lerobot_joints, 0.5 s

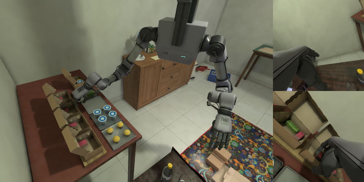R joints 6 28 95 -4 -70 28, 498 -522 904, -4 -26 -97, 89 -44 8, 23, tips 15 20 125, 23 73 126, 5 43 74, -11 40 66, -27 37 59. L joints -16 28 133 13 -67 20, 420 340 956, 18 0 -98, -98 0 -18, 96, tips 15 12 123, 26 -105 124, 5 -106 125, -16 -106 122, -40 -102 103. Torso joints 503. Base. Camera 1015 141 1583, -74 -32 -59, -43 90 5
{"right_j1.pos": 5.6, "right_j2.pos": 28.0, "right_j3.pos": 95.4, "right_j4.pos": -3.6, "right_j5.pos": -69.6, "right_j6.pos": 27.7, "right_grip.pos": 24, "right_thumb_x.pos": 14.7, "right_thumb_y.pos": 20.0, "right_thumb_z.pos": 124.8, "right_index_x.pos": 22.8, "right_index_y.pos": 73.1, "right_index_z.pos": 125.9, "right_middle_x.pos": 5.0, "right_middle_y.pos": 43.3, "right_middle_z.pos": 74.0, "right_ring_x.pos": -11.3, "right_ring_y.pos": 40.3, "right_ring_z.pos": 65.9, "right_little_x.pos": -27.0, "right_little_y.pos": 37.2, "right_little_z.pos": 59.4, "left_j1.pos": -16.3, "left_j2.pos": 27.7, "left_j3.pos": 132.7, "left_j4.pos": 12.9, "left_j5.pos": -67.0, "left_j6.pos": 20.2, "left_grip.pos": 100, "left_thumb_x.pos": 15.0, "left_thumb_y.pos": 12.0, "left_thumb_z.pos": 123.1, "left_index_x.pos": 25.9, "left_index_y.pos": -105.4, "left_index_z.pos": 124.4, "left_middle_x.pos": 5.0, "left_middle_y.pos": -106.2, "left_middle_z.pos": 125.3, "left_ring_x.pos": -16.1, "left_ring_y.pos": -106.3, "left_ring_z.pos": 121.7, "left_little_x.pos": -39.7, "left_little_y.pos": -102.0, "left_little_z.pos": 103.2, "t1.pos": 502.9, "forward.pos": 0.0, "left.pos": 0.0, "turn_left.pos": 0.0}

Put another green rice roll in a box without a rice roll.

{"right_j1.pos": 4.0, "right_j2.pos": 32.7, "right_j3.pos": 89.7, "right_j4.pos": -11.0, "right_j5.pos": -81.2, "right_j6.pos": 61.8, "right_grip.pos": 24, "right_thumb_x.pos": 14.7, "right_thumb_y.pos": 19.8, "right_thumb_z.pos": 124.8, "right_index_x.pos": 22.9, "right_index_y.pos": 73.2, "right_index_z.pos": 125.9, "right_middle_x.pos": 5.0, "right_middle_y.pos": 43.4, "right_middle_z.pos": 73.5, "right_ring_x.pos": -11.3, "right_ring_y.pos": 40.2, "right_ring_z.pos": 65.9, "right_little_x.pos": -27.0, "right_little_y.pos": 37.2, "right_little_z.pos": 58.9, "left_j1.pos": -16.2, "left_j2.pos": 27.7, "left_j3.pos": 132.7, "left_j4.pos": 12.8, "left_j5.pos": -67.1, "left_j6.pos": 20.1, "left_grip.pos": 100, "left_thumb_x.pos": 15.0, "left_thumb_y.pos": 12.0, "left_thumb_z.pos": 123.1, "left_index_x.pos": 25.9, "left_index_y.pos": -105.4, "left_index_z.pos": 124.4, "left_middle_x.pos": 5.0, "left_middle_y.pos": -106.2, "left_middle_z.pos": 125.3, "left_ring_x.pos": -16.1, "left_ring_y.pos": -106.3, "left_ring_z.pos": 121.7, "left_little_x.pos": -39.7, "left_little_y.pos": -102.0, "left_little_z.pos": 103.2, "t1.pos": 502.9, "forward.pos": 0.0, "left.pos": 0.0, "turn_left.pos": 0.0}
